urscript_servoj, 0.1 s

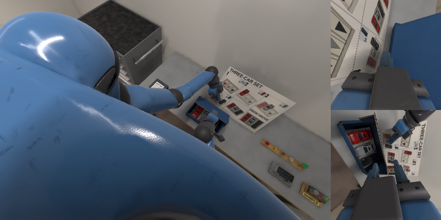R joints -49 -14 129 -36 -80 -46, 415 -21 247, 76 1 -65, 65 0 76, 44. L joints -9 33 52 35 -81 -85, 617 0 122, 0 -57 -82, -100 0 0, 0. Torso joints 787. Base. Camera 74 37 887, 29 24 -93, 63 -77 0
servoj([-0.8616, -0.2359, 2.2511, -0.6203, -1.3992, -0.8035]) # right
rq_move(135) # right
servoj([-0.1628, 0.5833, 0.9051, 0.6099, -1.4082, -1.4816]) # left
rq_move(255) # left
set_torso([0.787])
set_base([0.000, 0.000, 0.0000])

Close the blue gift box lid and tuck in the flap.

servoj([-0.1638, 0.5867, 0.8952, 0.6092, -1.4008, -1.4825]) # left
